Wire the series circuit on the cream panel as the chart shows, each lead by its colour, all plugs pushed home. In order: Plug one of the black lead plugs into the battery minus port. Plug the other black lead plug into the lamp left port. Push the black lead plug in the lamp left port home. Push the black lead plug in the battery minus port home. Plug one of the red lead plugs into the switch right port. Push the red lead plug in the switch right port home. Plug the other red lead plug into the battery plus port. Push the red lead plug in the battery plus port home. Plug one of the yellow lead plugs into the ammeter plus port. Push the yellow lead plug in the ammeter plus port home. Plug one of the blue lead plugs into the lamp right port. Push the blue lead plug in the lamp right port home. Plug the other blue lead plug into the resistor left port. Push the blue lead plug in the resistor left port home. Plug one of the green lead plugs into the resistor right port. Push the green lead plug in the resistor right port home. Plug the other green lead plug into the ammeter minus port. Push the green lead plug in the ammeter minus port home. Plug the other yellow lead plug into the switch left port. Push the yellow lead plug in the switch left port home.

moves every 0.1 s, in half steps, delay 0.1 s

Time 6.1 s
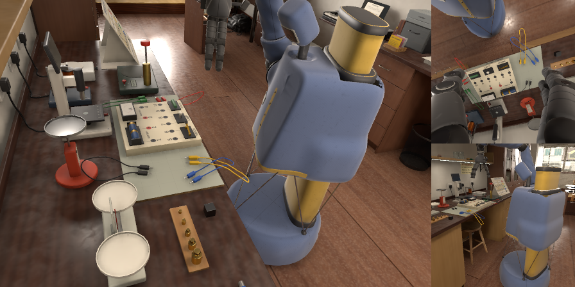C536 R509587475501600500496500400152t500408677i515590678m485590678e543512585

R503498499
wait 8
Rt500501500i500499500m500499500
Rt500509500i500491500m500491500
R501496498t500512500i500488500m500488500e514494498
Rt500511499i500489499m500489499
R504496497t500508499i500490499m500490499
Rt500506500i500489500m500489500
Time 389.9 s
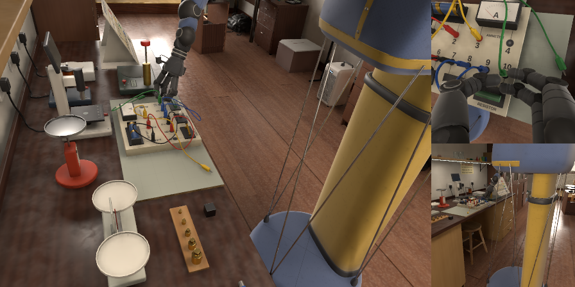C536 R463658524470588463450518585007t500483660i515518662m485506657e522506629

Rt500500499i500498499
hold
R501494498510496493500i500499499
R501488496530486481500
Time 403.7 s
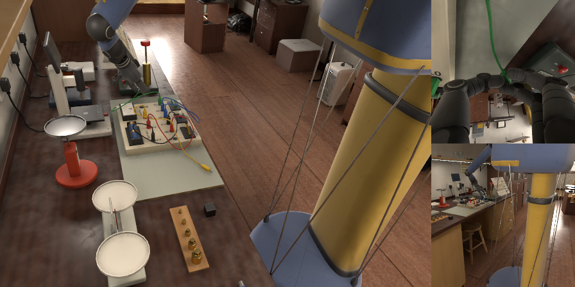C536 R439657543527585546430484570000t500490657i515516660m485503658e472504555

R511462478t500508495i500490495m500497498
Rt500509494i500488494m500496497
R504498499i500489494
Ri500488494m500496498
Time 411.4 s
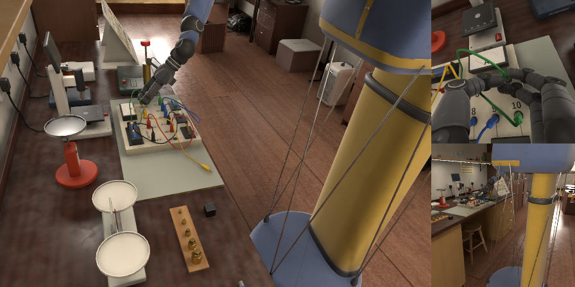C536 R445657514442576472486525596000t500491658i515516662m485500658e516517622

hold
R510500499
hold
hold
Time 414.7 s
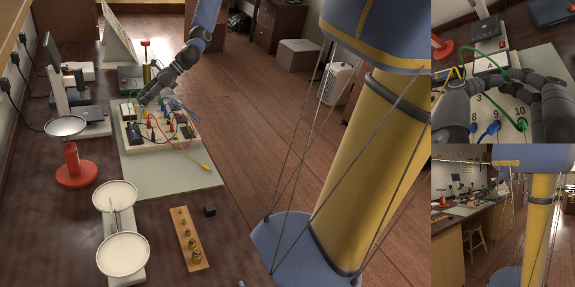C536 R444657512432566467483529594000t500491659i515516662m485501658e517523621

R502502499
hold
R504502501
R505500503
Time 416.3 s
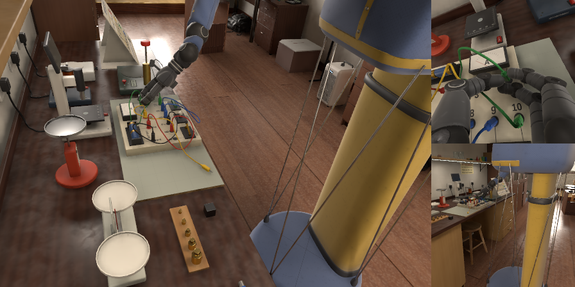C536 R445658513437571469484527595000t500491659i515516662m485500658e517520622

R511500503503500495500
R509502502503500495500
R508504500503500495500
R508506500
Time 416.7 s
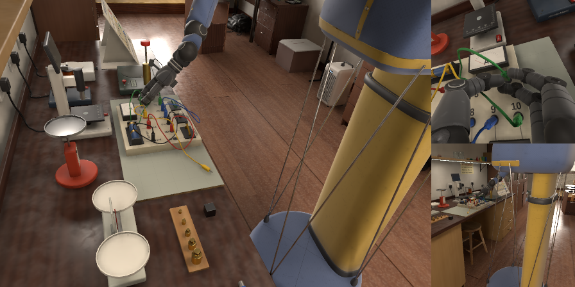C536 R445658514438573470485527595000t500491659i515516662m485500658e517519622

hold
R509508502
hold
hold
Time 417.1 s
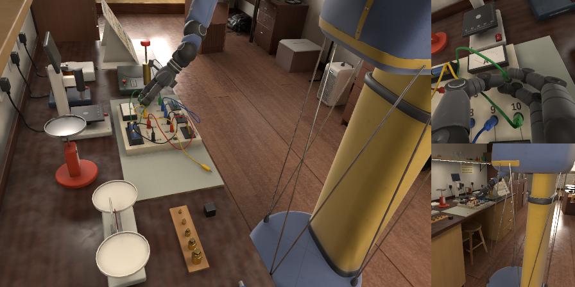C536 R445659514439573470485526595000t500491659i515516662m485500658e516519622

R506500500
R504498499
Rt500511492i500486492m500498497
R504498499t500499497i500495495m500509500
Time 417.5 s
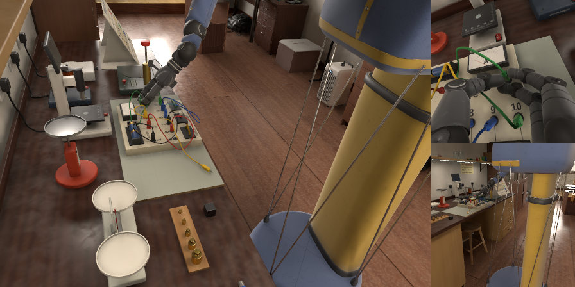C536 R445659514439573470485526595000t500491659i515516662m485500658e516519622

Rt500490500i500501497m500517502
Rt500489501i500502498m500514503
Rt500490501i500503499m500511502
Rt500496500i500502500m500506501
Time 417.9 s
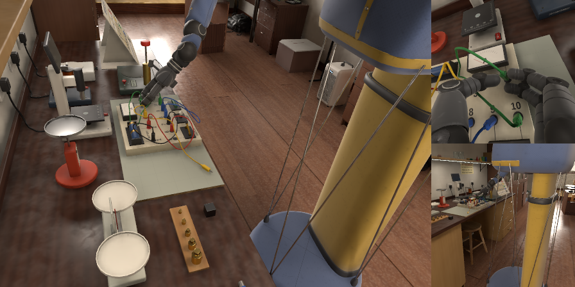C536 R445659514439574470485526595013t500480659i515517660m485515659e516519622

Rt500500499m500505501
R501498498501500498500t500501500
R501494498508498485500t500501500
R501490498517496472500
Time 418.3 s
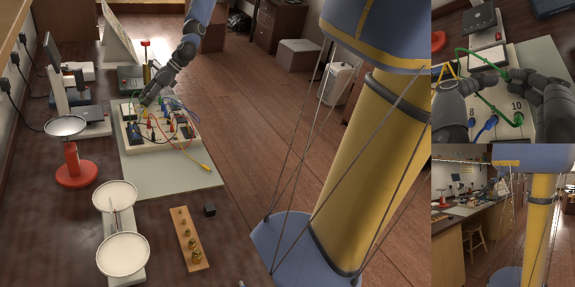C536 R445659513442577472486525596016t500480658i515518660m485519660e515518621

R500486500521496465500
R501486502524496460500m500499500e439454451
R500486500527496455500
R498484501530494450500
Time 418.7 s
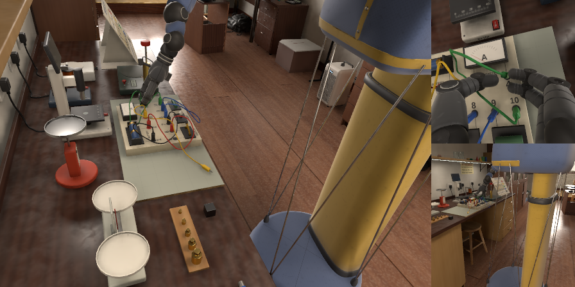C536 R445657514465592483488513598016t500480658i515518660m485519660e504509613

R499484502530492442500
R499482504530492442500
R501486502520496461500
R502490499
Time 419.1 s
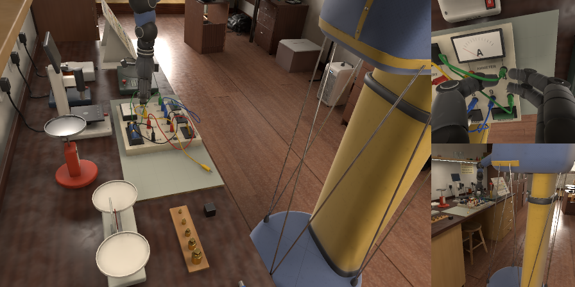C536 R446654515498600498485502599016t500480658i515518660m485518660e490504595

hold
hold
R503494495502510499500
R502492491502518499500t500504500i500496500m500496500
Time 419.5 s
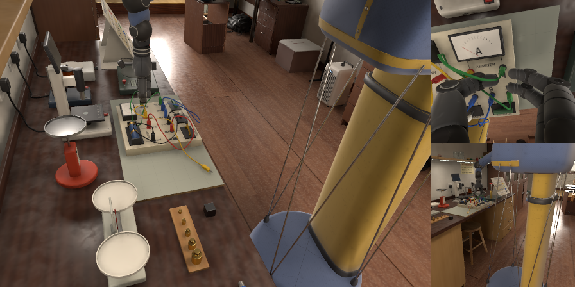C536 R446654516500600500488500599016t500480658i515518660m485518660e489504594

R502494493502514499500t500505500i500495500m500495500
Rm500495500
Rt500503500i500495500m500495500
Rt500503500i500495500m500495500
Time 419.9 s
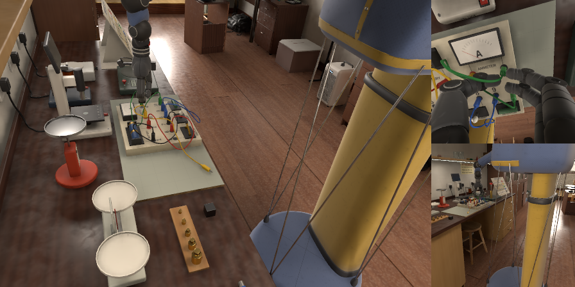C536 R446654515500600500494500600005t500485658i515513660m485513660e489504593

Rt500503500i500495500m500495500
Rt500504500i500495500m500495500
Rt500504500
Rt500501499i500498499m500499499
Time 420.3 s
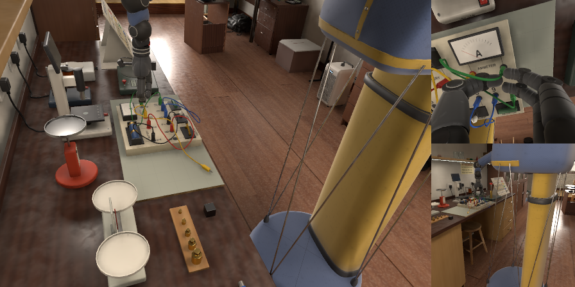C536 R446654515500600500494500600000t500489659i515508660m485507660e489504593

Rt500506496i500494497m500494497
Rt500507495i500493496m500494496
R501498498
R499498498
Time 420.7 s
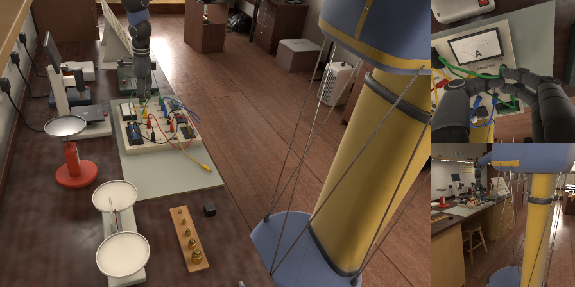C536 R446654515500600500494500600000t500493656i515507659m485504658e489504593

R499502498t500506497i500493496m500495498
R501506498t500507496i500491495m500494497
R501508498t500508495i500490495m500492496
R501510496t500509495i500489495m500491496
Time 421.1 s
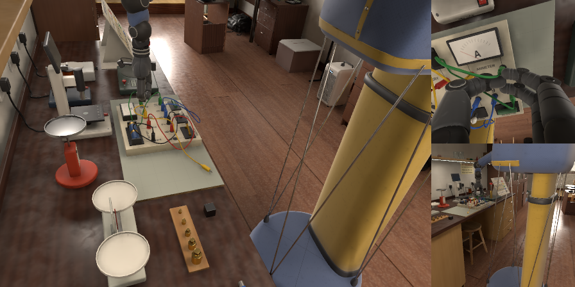C536 R446654516500600500494500600000t500495655i515505657m485504658e489505593

R501512496i500491496
R500512494t500506497i500493498m500493497
R500512494t500503499i500495500m500495498
Rt500501500i500497501m500497499
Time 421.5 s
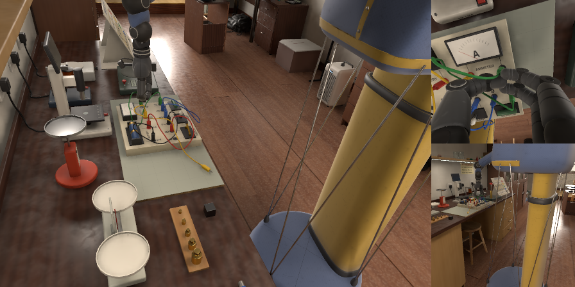C536 R446655516500600500494500600000t500495654i515505656m485504658e489505593

Rt500499502i500498502m500499500
Rt500497503i500500503m500500501
hold
hold
R500506494
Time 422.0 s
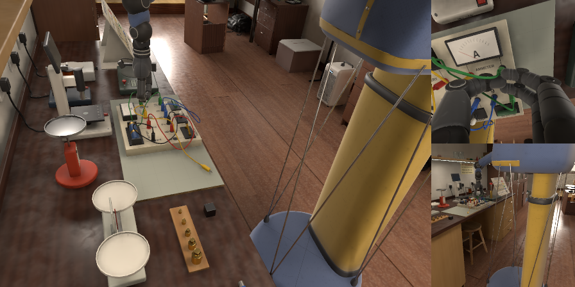C536 R446655516500600500494500600000t500494655i515505656m485505658e489505593

R502500493
R502498493t500496503i500502503m500502501
Rt500491503i500508503m500508501
Rt500488503i500511502m500512501
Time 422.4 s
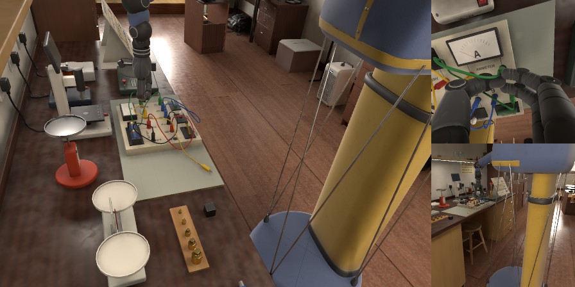C536 R446654515500600500494500600000t500491656i515508658m485507660e489505593

Rt500488502i500511502m500511500
R502502499t500490502i500509501m500507500
Rt500494501i500503500
Rt500499500
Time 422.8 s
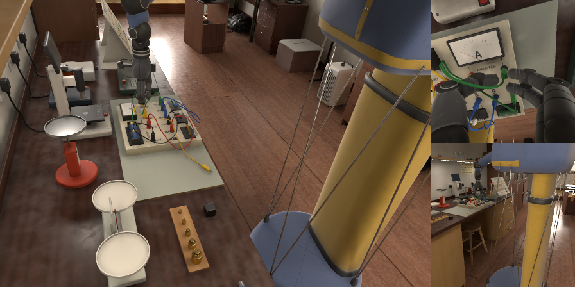C536 R446655515500600500494500600017t500479659i515519660m485518660e489505593

Rt500502500i500499500
R502492499
R500488500
R499490498
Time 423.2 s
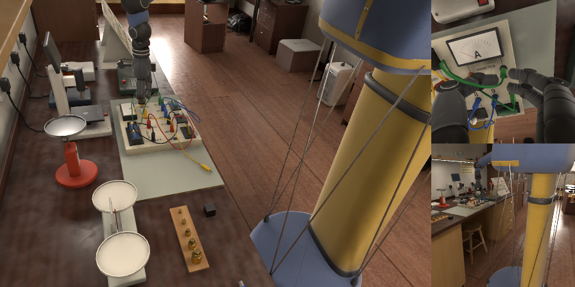C536 R446654515500600500494500600015t500480659i515518660m485518660e489505593

hold
hold
hold
R505498496500520500500
R507498494500536500500t500504500i500496500m500496500e502510501
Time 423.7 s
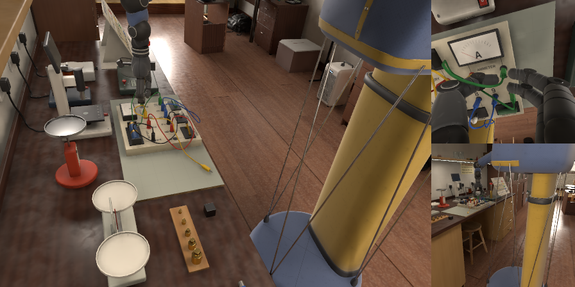C536 R445654515500600500495500600015t500481659i515518660m485518660e489505593

R505498495500528500500t500505500i500495500m500495500e499504498
Ri500495500m500495500
R501498498500502500500t500504500i500495500m500495500
Rt500503500i500495500m500495500
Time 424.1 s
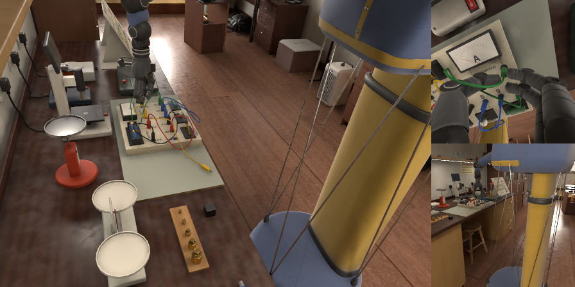C536 R446654514500600500512500599005t500485659i515513660m485513660e489505593

Rt500499500i500499500m500495500
Ri500500499m500495500
Rm500495500
Rm500495500
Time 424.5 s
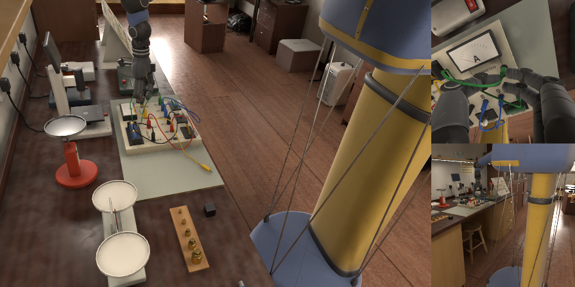C536 R446654514501600500512500599002t500485659i515513660m485508660e489505593

Rt500503498i500497499m500498499
Rt500510495i500492497m500495496
Rt500516491i500487493m500491493
R500498500t500517489i500485492m500490493
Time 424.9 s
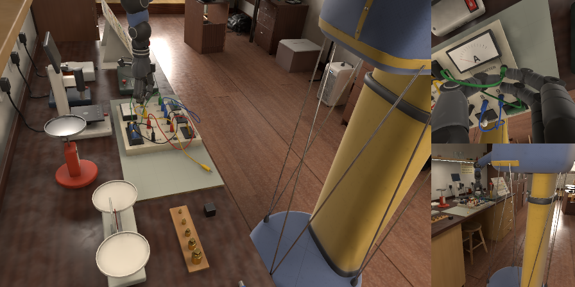C536 R446654514501600500512500599000t500487658i515513661m485502658e489505593

R500504500t500515491i500483491m500491495
R501506498
R501510498
R501512498t500515491
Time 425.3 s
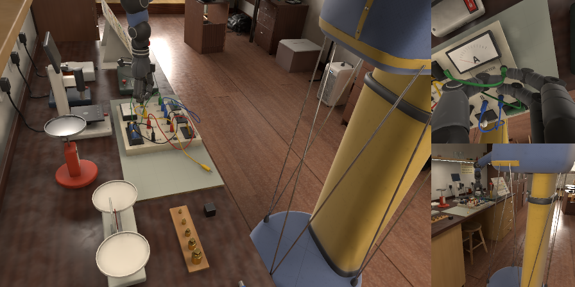C536 R446654514500600500512500599000t500489657i515514661m485499656e489506593

R504514499
R504514499
hold
hold
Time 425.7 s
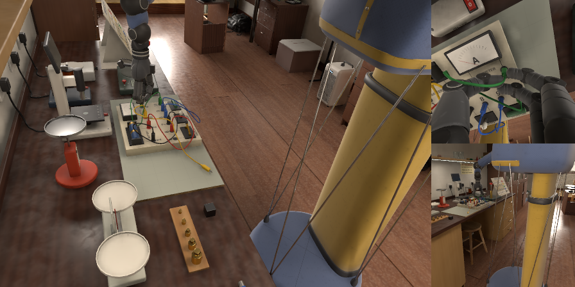C536 R445656514500600500512500599000t500490656i515515662m485499656e488507592

R504502501
R504498501m500493496
R504496499t500508495i500486492m500499499
R504494499t500501499i500492495m500507502
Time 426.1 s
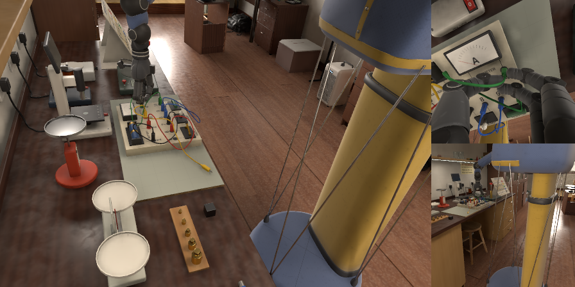C536 R445656514500600500512500599000t500490657i515515663m485499656e488506592

R506486498t500487503i500506497m500521503
R510476499t500485503i500507497m500519503
R518468497500502500500t500487501i500509499m500515502
R529466494500504500500t500498500i500502501m500504501
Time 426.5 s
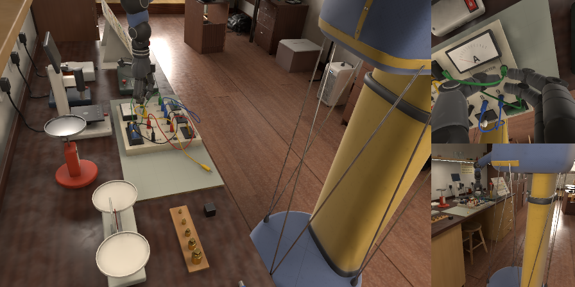C536 R447653515500600500512500599017t500478659i515519659m485518660e489505594

R536458494500508500500t500501499i500500501m500501500
R538448494500510500500t500503500i500498500m500499500
R537440490500510500500
R537438484500510500500t500501500i500499500
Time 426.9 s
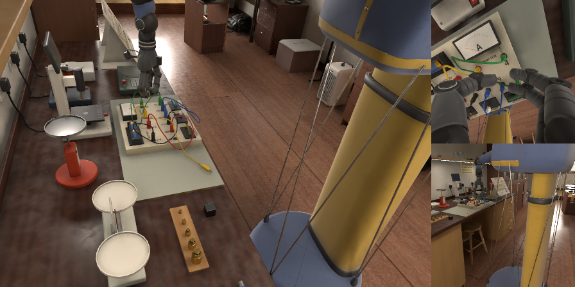C536 R453644513500600500518500598019t500478659i515520660m485520660e492501599

R533442483499510498500t500502499i500498499m500499499
R524452483501508498500t500502500i500498500m500499500e498478501
R513472488t500502499i500498499m500498499
Rt500504498i500497499m500496499
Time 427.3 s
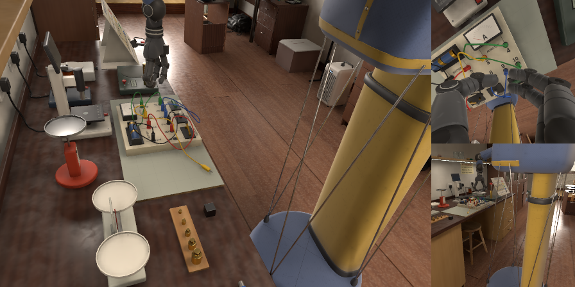C536 R459633510500600500524500597016t500480658i515518660m485519660e492496600

Rt500501500i500499500m500499500
Rt500499501i500501501
R505496495m500501501
R516496475500506500500m500501501
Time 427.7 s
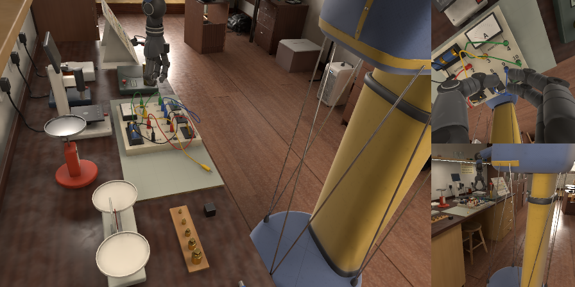C536 R459633510500600500524500597013t500481658i515517660m485517659e492496600

R530496450498514499500
R545496421497526497500
R556498402499536496500e466522445
R563498389499544496500e460522430
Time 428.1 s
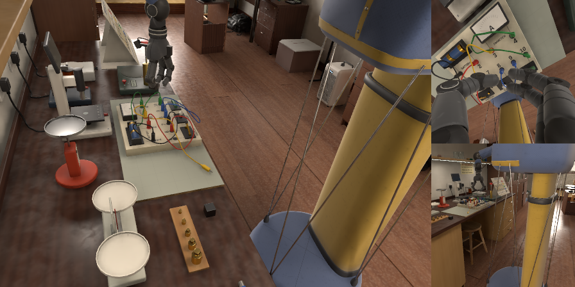C536 R466633498502600499537501593015t500481658i515518660m485518660e487500591

R564498387496548495500e463526427
R567502388496550493500
R568508392498550492500
R566516401498548492500
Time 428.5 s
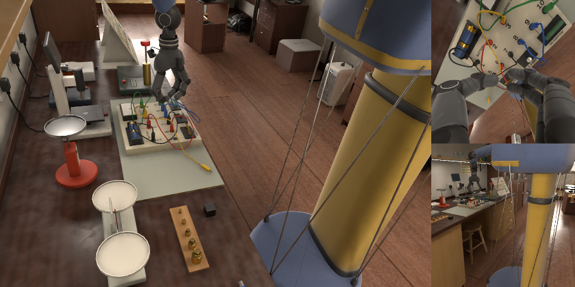C536 R479633475504600496567500575015t500481658i515518660m485518660e479506575

R566524407498544494500
R563530414498538494500e484546434
R561534421498534494500e488546435
R551530436499526496500
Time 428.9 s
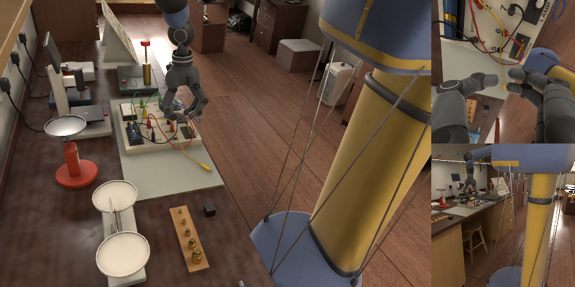C536 R492639456507600494586497551015t500481658i515518660m485518660e475516559

R539522452498516499500
R522510473498508499500
hold
hold
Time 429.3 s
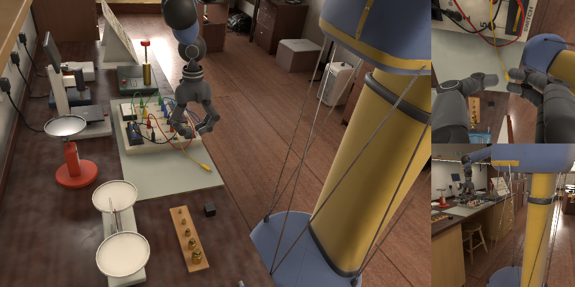C536 R498644447508599493591496541015t500481658i515518660m485518660e475520554

R504498499
hold
hold
R513518486492500492500t500498500i500502500m500502500
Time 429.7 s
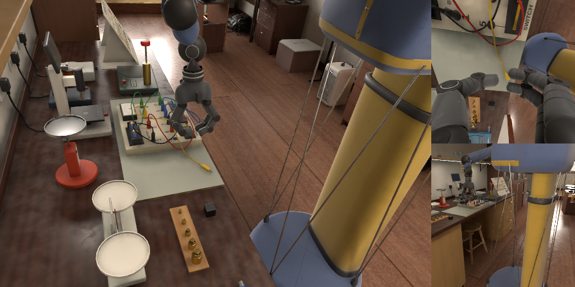C536 R498644447508599492591496541015t500481658i515518660m485518660e475521554

R524542473482500480500
R531558469473502470500m500502500
R530562467468502465500
R528562467468500465500
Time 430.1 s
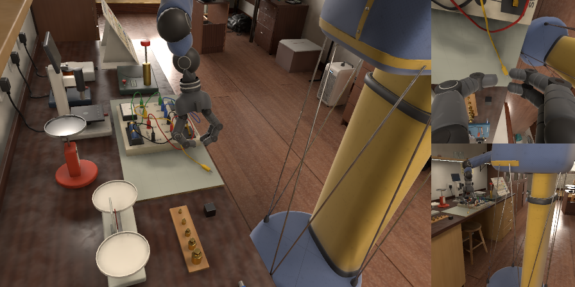C536 R504654441526594477589485542018t500479658i515520660m485520660e481533561

R525558470471500471500e532560526
R520548476480502481500
R517540485489502491500
R512532490
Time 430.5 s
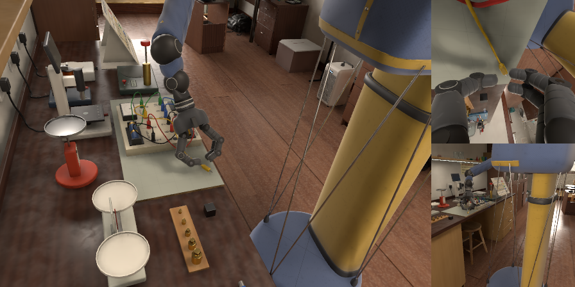C536 R509665436540584464587478544018t500479658i515520660m485520660e485543563

R507524494t500505500i500496500m500496500
R503512497i500495500m500495500
Rt500505500i500495500m500495500
Rt500503500i500495500m500495500
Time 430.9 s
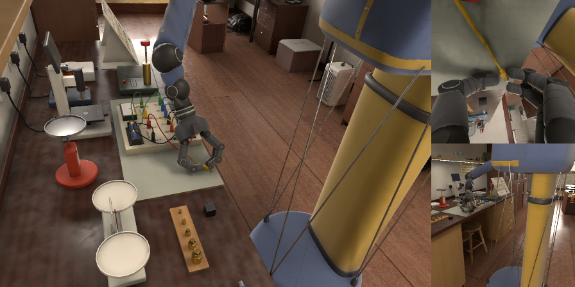C536 R510668435540584464587478544010t500484658i515517660m485516660e486545563

Rt500503500i500495500m500495500
Rt500503500i500495500m500495500
Rt500503500i500494500m500495500
Rt500504500m500495500
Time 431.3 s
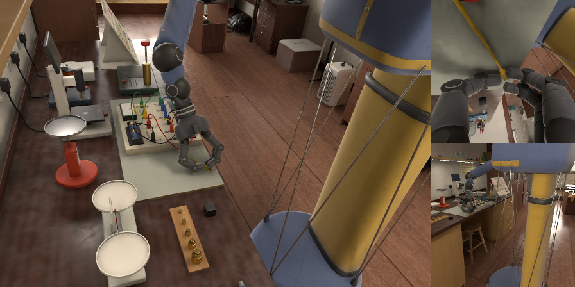C536 R510668435540584464587478544003t500487659i515515661m485510660e486545563

Rt500499500i500499499m500499500
R501502498t500505496i500494496m500497497
Rt500511492i500489493m500493494
Rt500515490i500485492m500489493
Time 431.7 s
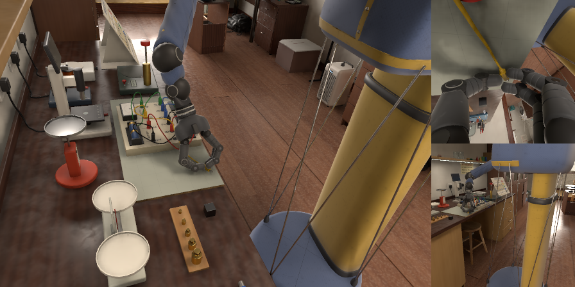C536 R510668435540584464587478544000t500488658i515515660m485505657e486545563

Rm500492495
R502492499i500483492m500494498
R502484499t500515491i500482492
R500474500t500513491
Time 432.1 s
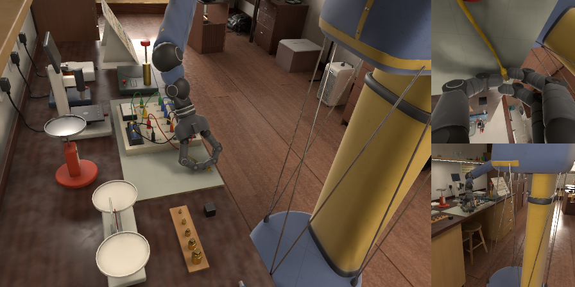C536 R509667435540584464587478544000t500489658i515516661m485501656e486544563

R497464505t500510494i500485492m500498499
R492454510504498507500t500506496i500487494m500501501
R485448514508498514500i500488494
R480450518513498517500i500488494
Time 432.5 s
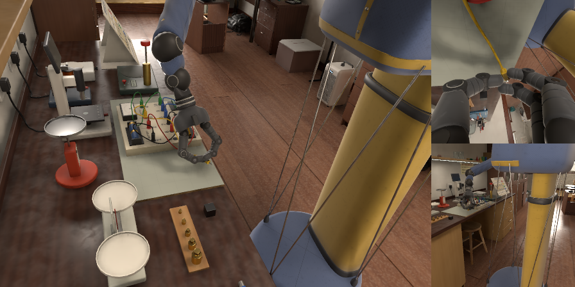C536 R507659437536587466588482544000t500488659i515515662m485502657e485539566

R481458520514500515500
R487474512511500509500t500507495
hold
Rt500507496
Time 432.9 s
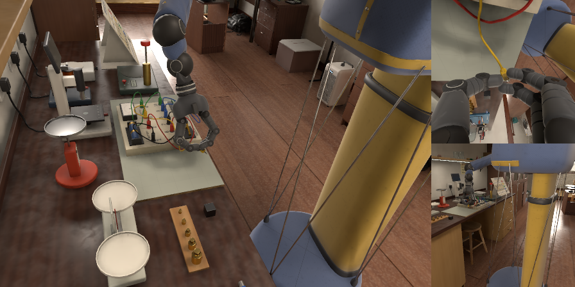C536 R504653440529591472589485543000t500488659i515515662m485502657e482533565

hold
hold
hold
R494476508511504511500
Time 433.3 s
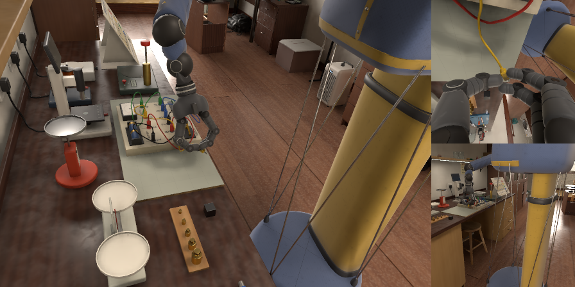C536 R504653440529591472589485543000t500488659i515515662m485502657e482533565

R482456517521508523500e475450476
R471442524526510528500t500508495
R465450532528510526500t500509494i500487493m500498499
R463470537524508518500t500511493i500486492m500497498
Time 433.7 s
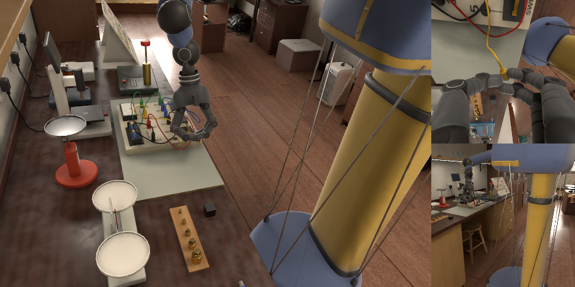C536 R498644446512598486593494536000t500488659i515515662m485502657e477523559

R461496540518506512500t500512491i500484491m500496497
R465520537510502508500t500512492i500485491
R471534531t500511493i500485492m500497499
R485542514t500507496i500488494m500500501
